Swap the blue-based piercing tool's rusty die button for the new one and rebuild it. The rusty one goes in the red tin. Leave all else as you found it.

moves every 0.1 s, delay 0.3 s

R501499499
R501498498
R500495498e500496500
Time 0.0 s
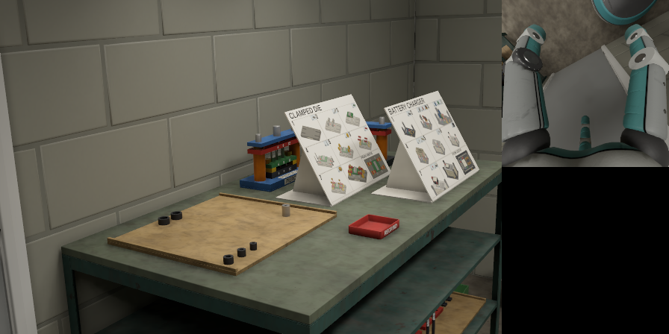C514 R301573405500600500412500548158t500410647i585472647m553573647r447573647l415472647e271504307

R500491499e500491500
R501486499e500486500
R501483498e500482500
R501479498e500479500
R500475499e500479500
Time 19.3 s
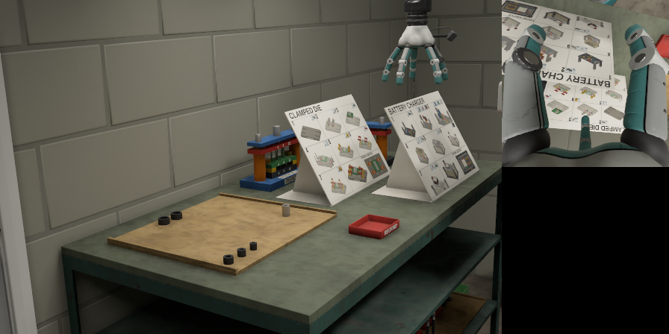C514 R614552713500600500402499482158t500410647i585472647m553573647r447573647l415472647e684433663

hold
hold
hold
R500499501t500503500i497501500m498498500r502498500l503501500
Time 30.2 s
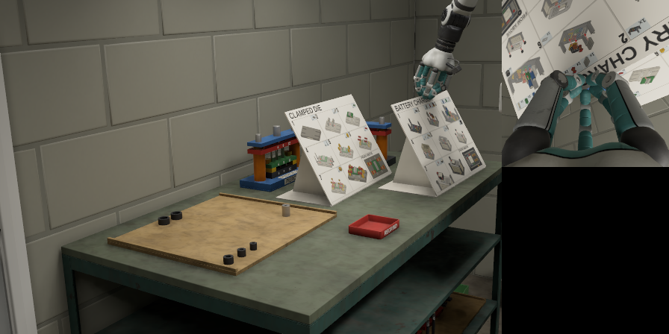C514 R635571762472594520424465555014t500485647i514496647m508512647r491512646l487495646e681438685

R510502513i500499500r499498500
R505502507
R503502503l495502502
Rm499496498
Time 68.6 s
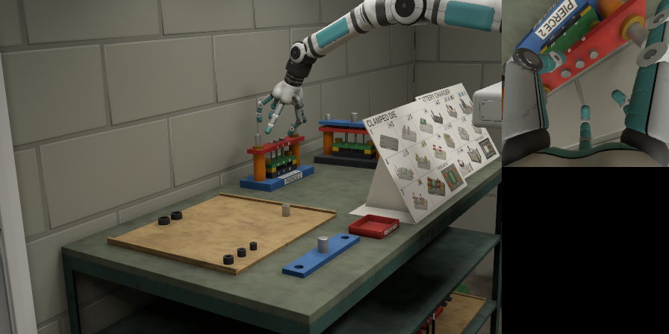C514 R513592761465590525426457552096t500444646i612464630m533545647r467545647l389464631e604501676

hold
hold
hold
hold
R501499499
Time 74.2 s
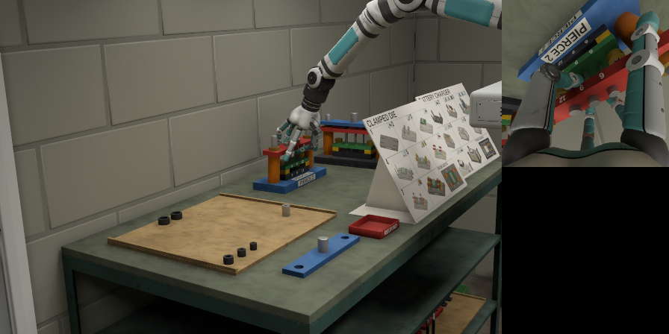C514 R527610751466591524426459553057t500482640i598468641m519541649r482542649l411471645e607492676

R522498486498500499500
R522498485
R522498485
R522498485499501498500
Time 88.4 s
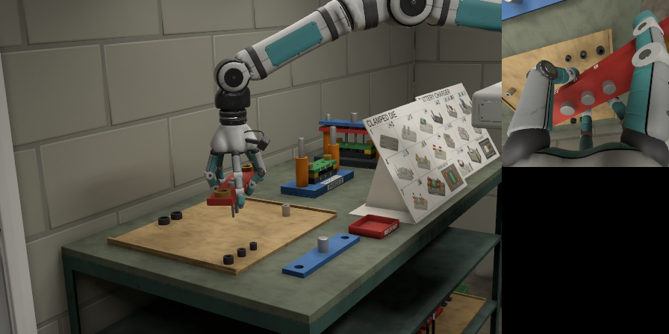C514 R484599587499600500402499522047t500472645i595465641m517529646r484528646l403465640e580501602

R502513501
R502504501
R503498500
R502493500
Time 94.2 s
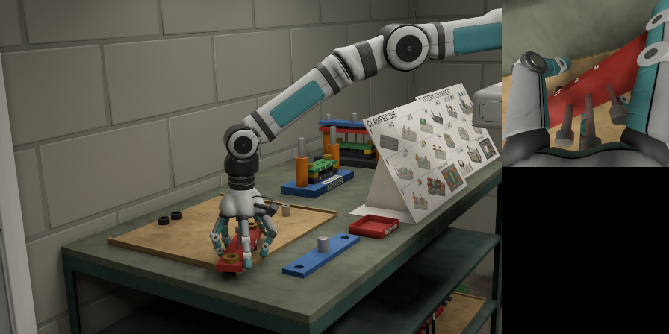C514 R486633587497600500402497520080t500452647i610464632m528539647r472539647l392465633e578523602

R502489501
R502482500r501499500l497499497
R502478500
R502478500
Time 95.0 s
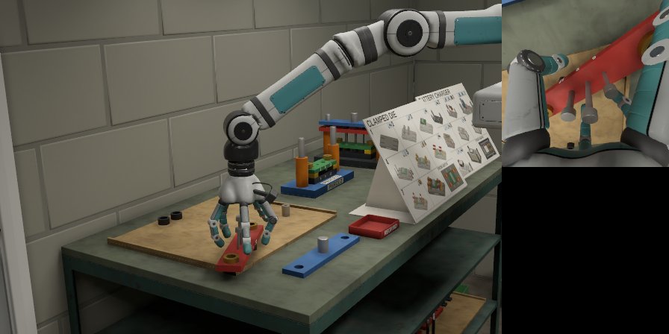C514 R486624587497600500402497520087t500448647i613463629m530542647r470542647l389464631e578514602

hold
hold
hold
hold
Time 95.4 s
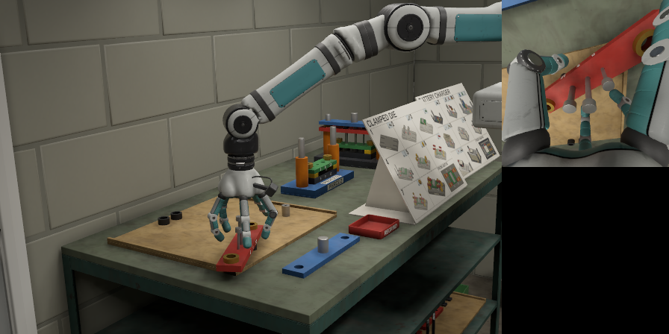C514 R486622587497600500402497520087t500448647i613463629m530542647r470542647l389464631e578512602

R501499500
hold
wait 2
Rt500499501i498501502m501501501r499501501l499499499
Rt500489503i492503507m507509502r494509502l505501504
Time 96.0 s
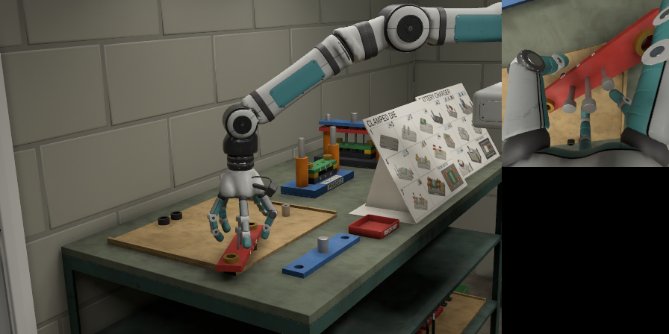C514 R486622587497600500402497520087t500448647i613463629m530542647r470542647l389464631e578513602

Rt500478503i483506513m515520502r486520502l515505511
Rt500468500i477507515m517523500r481525500l521507514
Rt500475497i480506511m516522497r484522497l520507511
Rt500486497r490513497
Rt500493498
Rt500495499i498501501
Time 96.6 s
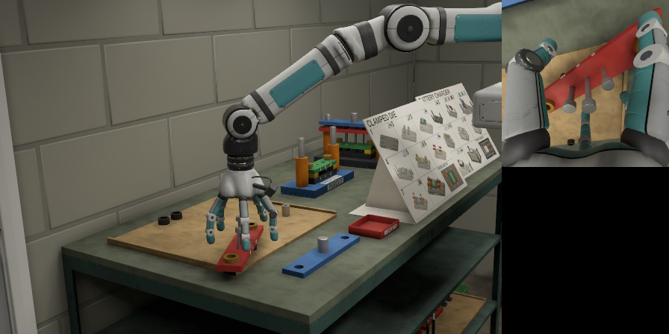C514 R486622587497600500402497520141t500421649i594469643m545562649r454564649l405469642e578513602

Rl501500501
Rt500500499
R502494500t500506500i496501500m498497500r502497500l505501500
R502487500t500509500i493502500m496494500r504495500l508503500
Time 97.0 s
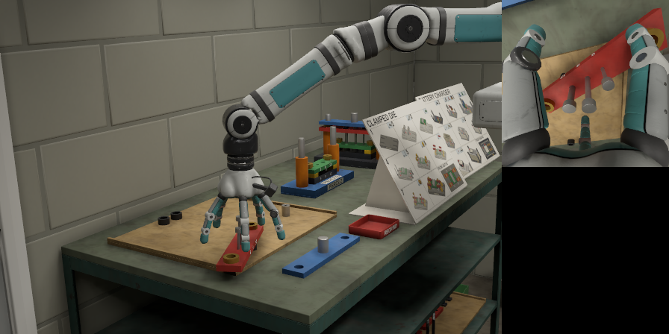C514 R486622587497600500402497520158t500409646i586472646m552572646r447573647l414472646e578513602

R502478500t500511500i491503500m494492500r506493500l510503500
R501470500500501500500t500510500i490503500m494491500r506492500l509503500
R503463504499502500500t500508500i490503500m494491500r506491500l510503500
R505457510499503500500t500506500i490503500m494491500r506491499l510503500
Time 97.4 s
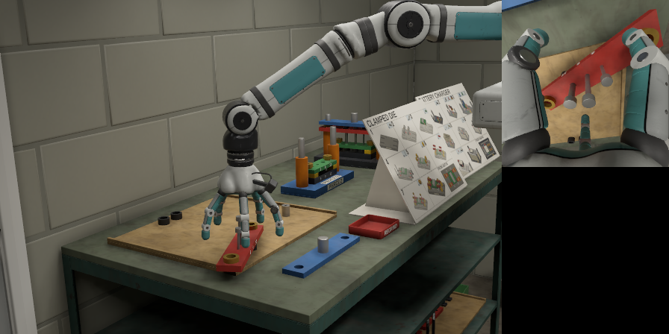C514 R486619587497600500402497520152t500416646i580474647m549568647r450568647l421474647e579511602

R509460521500503500500t500505500i490504500m493491500r506492500l511503500
R513471534500503499500t500505500i489504500m493491500r506492500l511504500
R516483543500504499500t500506500i489504500m493491500r506491500l511504500
R517491547500504500500t500508500i489503500m493491500r507491500l511504500
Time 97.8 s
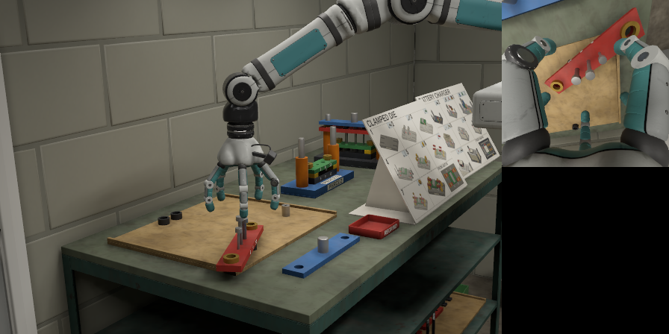C514 R487602590497600499403497524127t500427647i568478647m542557647r458557647l433478647e581498603

R518495548500504500500t500509500i489503500m493491500r507491500l511503500
R518496548500504499500t500509500i489503500m493491500r507491500l511503500
R518497547501504499500t500509500i489504500m493491500r507491500l511504500
R517497547501504500500t500508500i489504500m493490500r507490500l511504500
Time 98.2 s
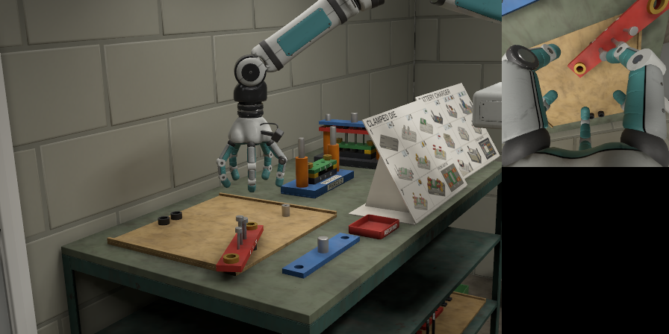C514 R493596609497600499404497529104t500435647i555482647m533546647r466547647l446482647e585485611

R517496548500505500500t500509500i489504500m493490500r507490500l511504500
R517496548500505499500t500510500i489504500m494491500r507490500l511503500
R518497548500504499500t500511500i495502500m497496500r503495500l505502500
R518496547500505500500t500511500i495501500m498497500r503495500l504501500
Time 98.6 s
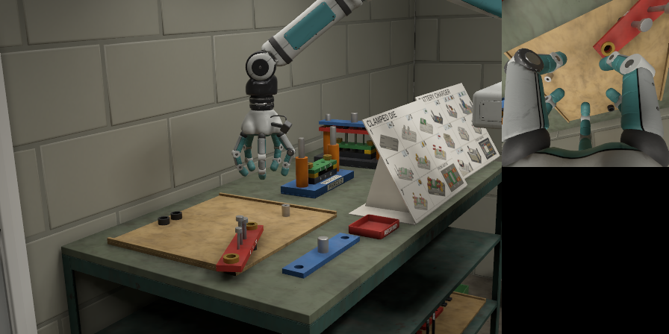C514 R500595630498600500406498535078t500446647i542486647m525535647r474536647l459487647e588479621

R518496548500505500500t500511500
R518497548501505499500t500502499i494502498m496495498r504495498l506502498
R517496548501504499500t500507497i487505495m492489495r508489495l513504495
R517496547500504500500t500502500i501500500m500501500r500501500l499500500
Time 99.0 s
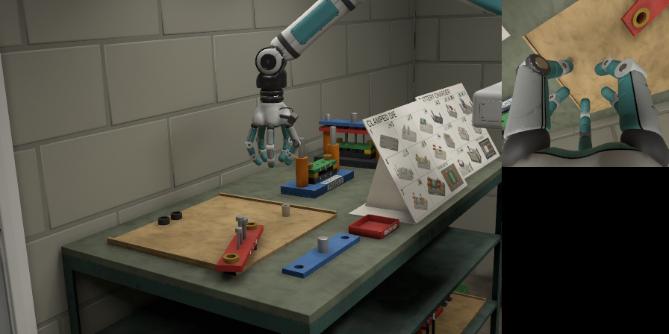C514 R507594651498600499409499542058t500460647i534489647m521529647r479529647l466489647e591475631

R518496548500505500500t500504499i497501499m498497499r502497499l503501499
R518497548501505500500t500509498i490503496m494492496r506492496l510503496
R517497548501504500500t500500501i504498501m503504501r497504501l496499501
R517497547500504499500m505506503
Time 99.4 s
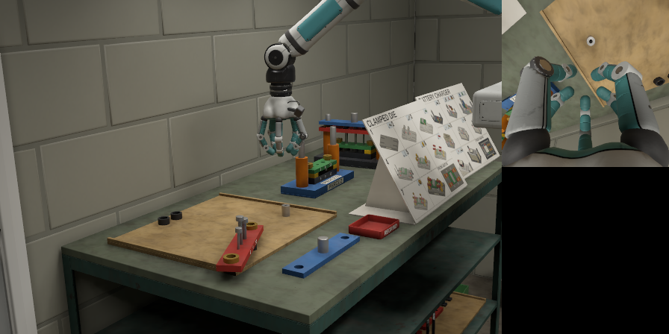C514 R514593672499600499412499548045t500466645i527491645m517523645r483523645l473491645e595474641

R518497547500503499500
R518497548500503500500
R517499547500503500500i502500501r499501501l498499501
R517503544501503500500
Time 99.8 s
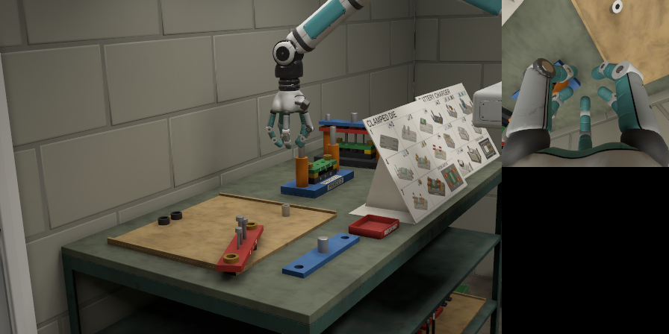C514 R521592693500600499415500553048t500467646i529490645m518525646r481525645l471491645e598475651

R514511535501502500500
R509520522500502500500
R505523510
R502518503
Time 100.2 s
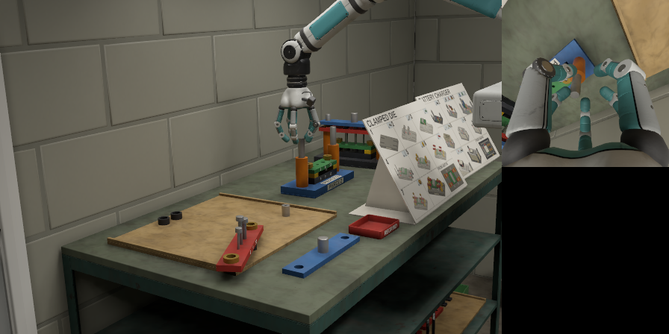C514 R528593713500600500418500557052t500466646i532490647m520527647r480528647l468489647e601480660

R501510501
R502504500
hold
hold
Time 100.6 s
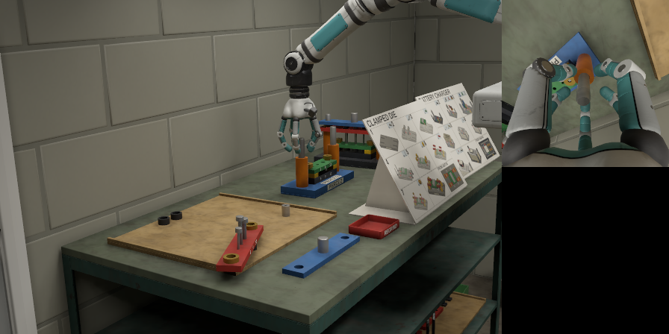C514 R529602717500600499419501558052t500466646i532490647m520527647r480527647l468489647e600487665

hold
R501504500
R501510500501501500500
R501513500
R501513499
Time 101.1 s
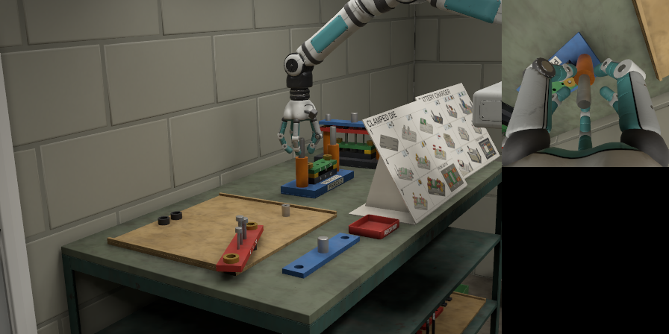C514 R529603717500600500419500558052t500466646i532490647m520527647r480527647l468489647e600487665

R501511500
R502509500
R502505500
hold
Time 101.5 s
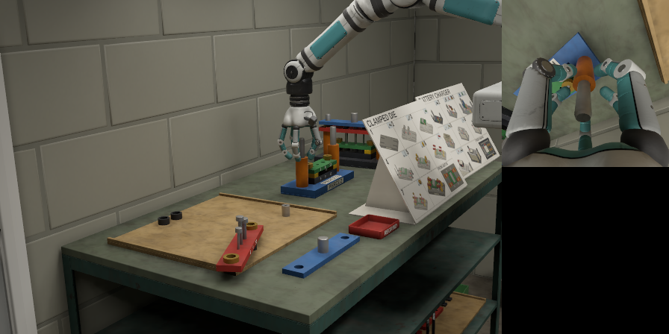C514 R529608717500600500419500559052t500466646i532490647m520527647r480527647l468489647e599490665

R501499500
hold
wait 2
Rt500503500i496501500m498497500r502497500l503501500
Rt500507500i493502500m496494500r504494500l507502500
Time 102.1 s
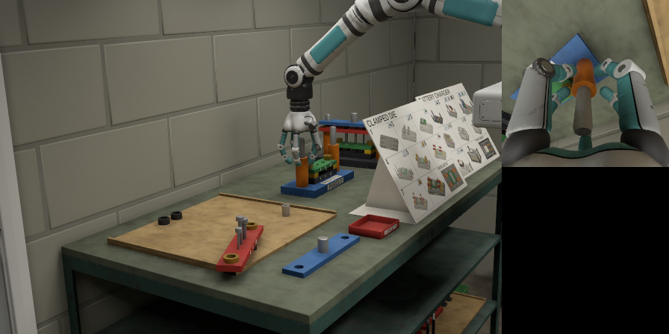C514 R529611717500600500419500559052t500466646i532490647m520527647r480527647l468489647e598492666

Rt500510500i490503500m494492500r506492500l510503500
Rt500511500i489503500m493491500r507491500l511504500
Rt500502500i496501499m498497499r502497499l503501499
Rt500505497i492503495m495493495r505493495l509503495
Rt500510494i488504492m491489491r508487491l515504491
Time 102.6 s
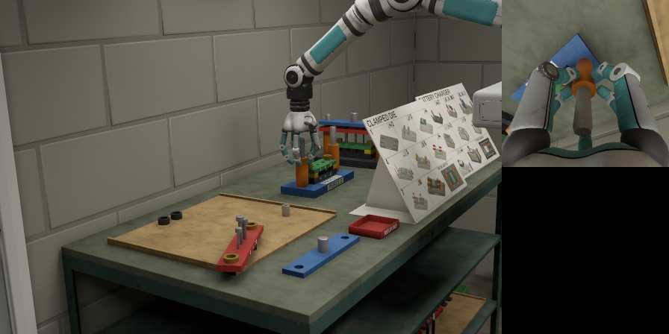C514 R529611717500600500419500559037t500474647i525492647m515521647r484522647l475492647e598492666

Rt500508495i491503495m493492494r506490494l512504494
Rt500507496
Rm494493496l511503495
hold
Ri493503496
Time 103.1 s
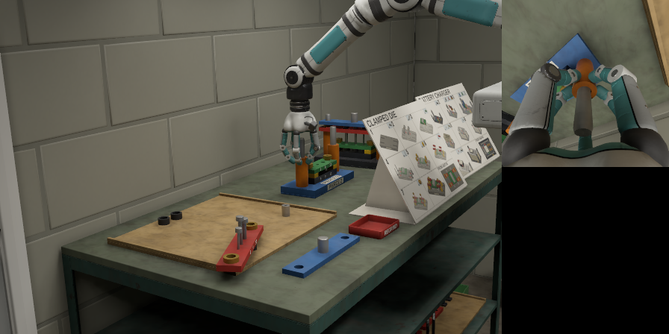C514 R529611717500600500419500559032t500476646i521493645m513518645r486520646l477492646e598492666

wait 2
R501491500
R501482500
R501474500m495492496r504490495
R502470500t500508497i492503497m494492496r505489495l512503494
R502468500t500509496i490504496m493490495r506488494l514504493
R502468500t500511495i488505494m492489493r507486493l516505492
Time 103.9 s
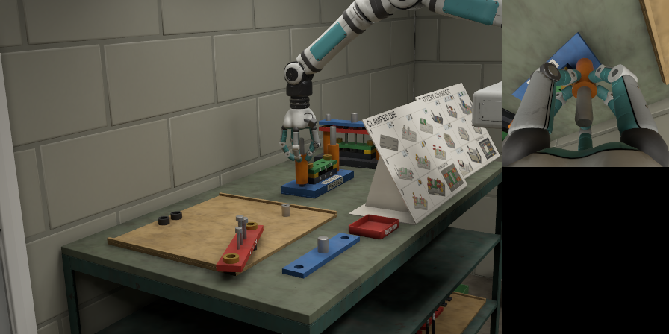C514 R529607717500600501419500559032t500476645i521493645m513518645r486520646l477492646e599490665

R501468500i487505493m491488492r507485492l516505491
R501468500
R501468500i488505494m492489493
R502467500
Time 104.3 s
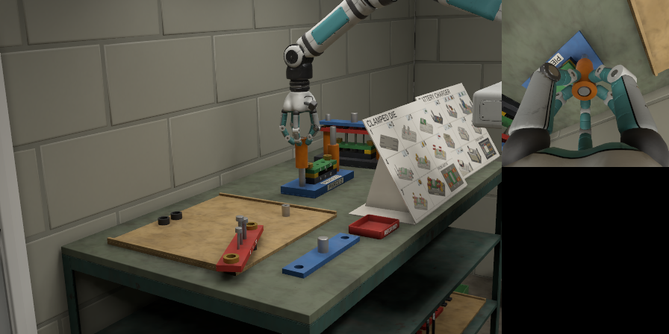C514 R529594717500600501419500559031t500476646i521493645m513518646r486519646l477492646e601482663

R502468500
R501468499
R498470494
R495476487
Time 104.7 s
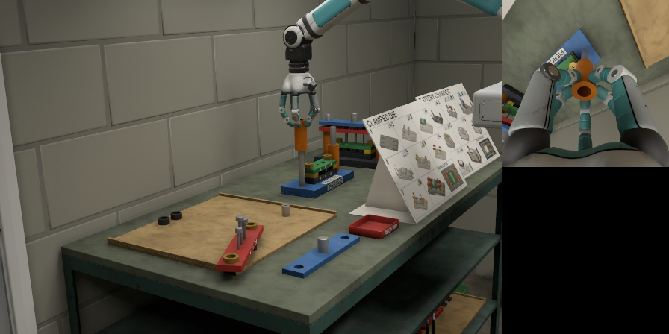C514 R529581717500600501419500559031t500476646i521493645m513518645r486519646l477492646e604476661

R491498476
R488522468
R487534466
R487537468
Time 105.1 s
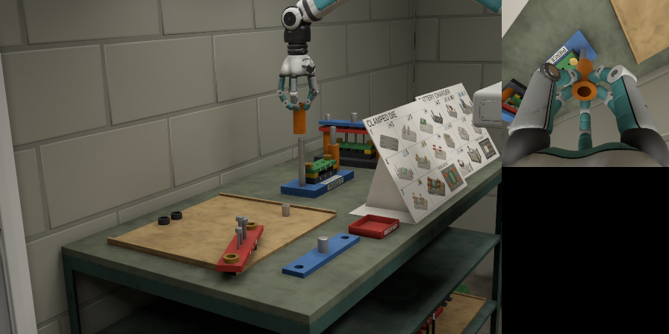C514 R528569714500600501419500559031t500476646i521493645m513518645r486519646l477492646e606470658

R490541474
R494545481
R498547490
R500546497
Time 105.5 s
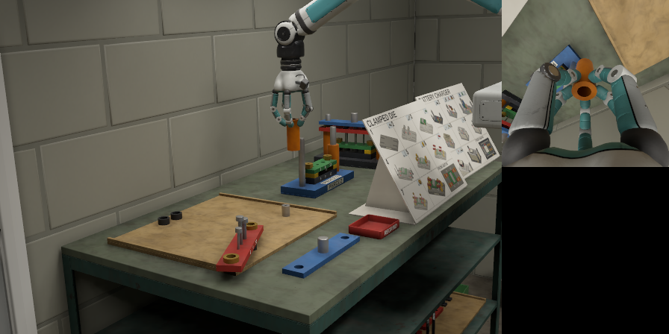C514 R522581700500600501419500559031t500476646i521493645m513518645r486519646l477492646e601473653

R501540500t500512494i489504495m493489494r507485492l517505491
R502532500
R502522500
R502514500
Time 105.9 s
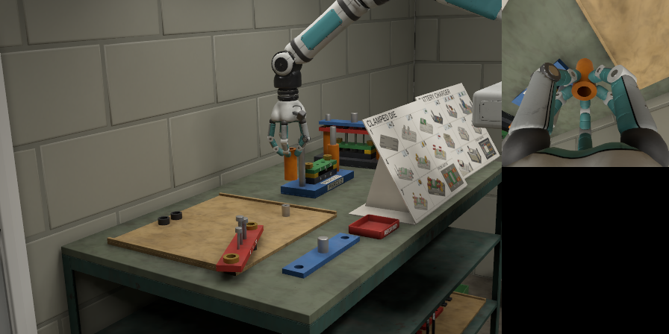C514 R520602695501600501419500559031t500476646i521493645m513518645r486519646l477492646e595483654

R501506500
R501501500
hold
hold
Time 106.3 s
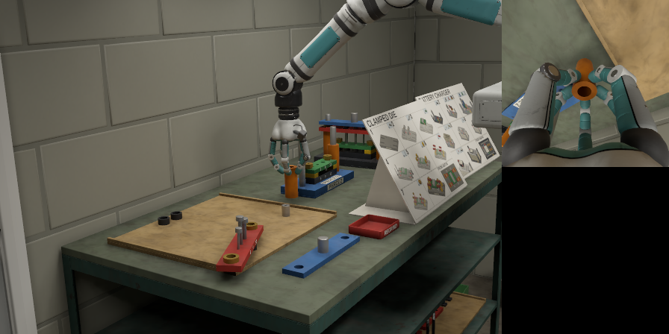C514 R520614695500600500419500559031t500476646i521493645m513518645r486519646l477492646e592490655

R502502501
R502505501
R502507501
R501505500
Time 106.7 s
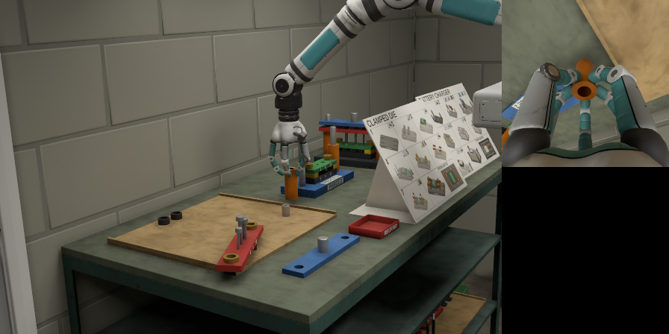C514 R520614695500600501419500559031t500476646i521493645m513518645r486519646l477492646e592491655

R501502500
Rr506484492
hold
hold
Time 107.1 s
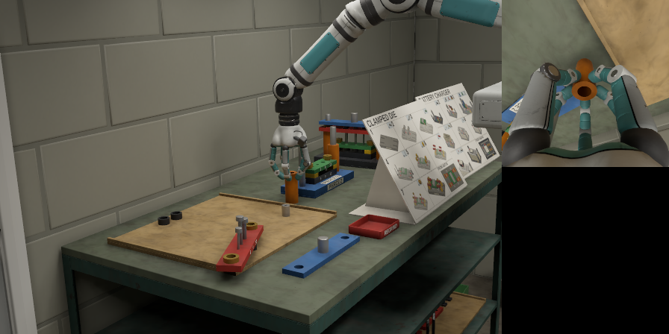C514 R520617695500600500419500559031t500476646i521493645m513518645r486519646l477492646e592493656

Rt500506497i494502497m497494497r503492496l509503496
Rt500501500i499500500m500499500r501500500l501500500
Rt500499500i501500500m500501500r500501500l499500500
Rm500501500
Rt500499499i501500499m500501499r499500499l500500499
Ri501500500m501501500r499500500l499500500
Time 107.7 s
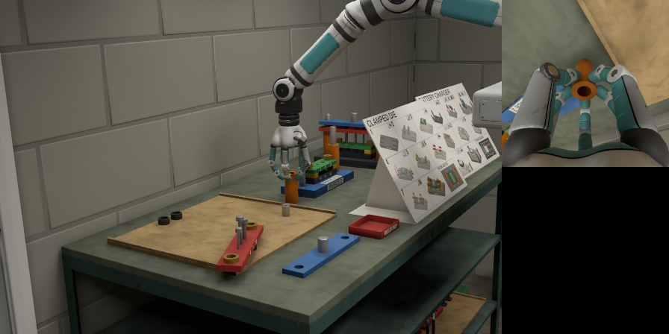C514 R520617695500600501419500559033t500475646i522492646m514519646r485520646l476492646e592493656

Rt500495500i505498500m503504500r497504500l496498500
Rt500493501i508498501m505506501r495506501l493498500
Ri508498501m505506501r496505500
hold
Rr499502500
Ri502500500m501501500
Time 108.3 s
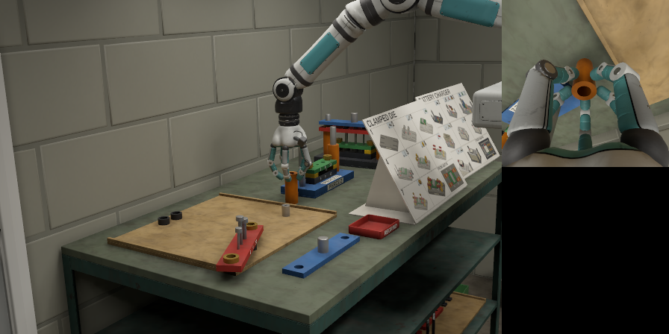C514 R520617695500600501419500559043t500469646i526491646m516523646r482524646l472490646e592493656

Ri501500500
Rm500501500
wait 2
R502492500
R502484500
R501477500
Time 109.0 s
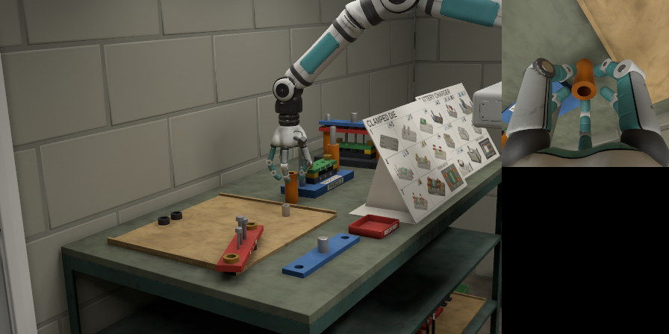C514 R520617695500600501419500559052t500466646i532490646m520527647r480527646l468489646e592493656

R501473500
R501466500
R502460501
R505455505
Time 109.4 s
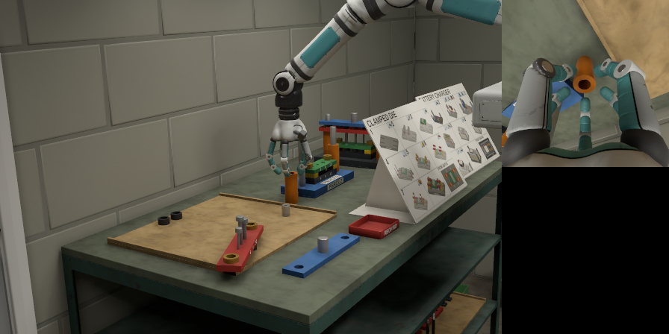C514 R520612695500600501419500559052t500466646i532490646m520527647r480527646l468489646e593489655

R508454511
R515463523
R522476535500500500500
R526488542
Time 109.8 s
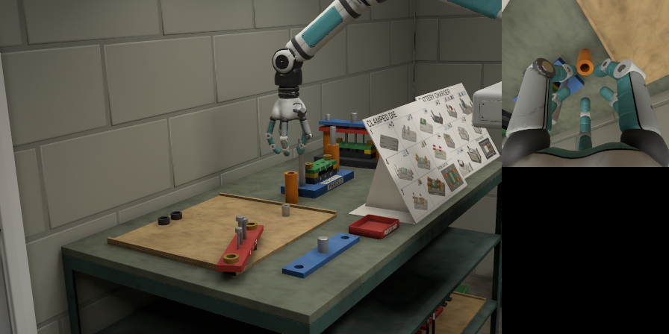C514 R520595696500600501419499559052t500466646i532490646m520527647r480527646l468489646e597479653

R527495544
R528499544
R528500543
R528499543
